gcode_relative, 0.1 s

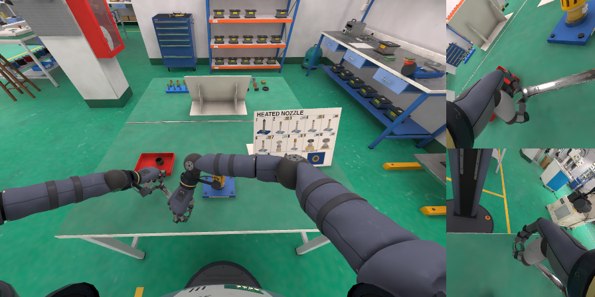R 347 141 60, -3 1 -100, -86 51 3, 19, tips 15 28 124, 23 61 126, 7 64 125, -10 43 56, -22 42 51. L 482 295 44, 1 -1 -100, -90 43 -1, 23, tips 15 -22 107, 16 -74 108, 7 -45 63, -10 -43 56, -22 -42 51. Base. Head 0 48. Camera 130 0 684, 67 0 -74, 0 -100 0

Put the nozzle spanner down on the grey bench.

T1 G91 G1 X-0.8 Y-0.8 Z-7.5 A0.0 B0.0 C0.0 S4.1
T2 G91 G1 X0.1 Y0.4 Z-6.4 A0.0 B0.0 C0.0 S8.1
